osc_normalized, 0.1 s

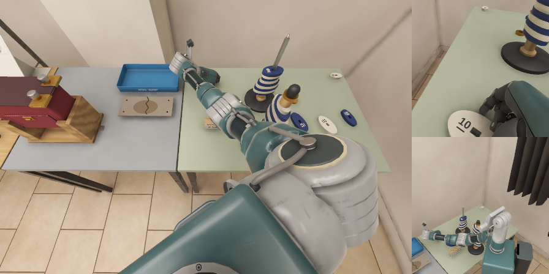R 627 -422 22, 34 -35 -88, -72 -70 0, 41, tips 15 8 124, 15 84 125, 6 44 74, -10 40 66, -21 39 60. Base. Head -34 63. Camera 106 -39 653, 37 -25 -89, -57 -82 0

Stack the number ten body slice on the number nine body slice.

[0.000, 0.000, -0.005, 0.000, 0.000, 0.000, 0.27, 0.000, 0.008, 0.000, 0.000, -0.011, 0.000, 0.000, 0.000, 0.000, 0.000, 0.000, 0.000, 0.000, 0.000, 0.000, 0.000, 0.000, 0.000, 0.000, 0.000]
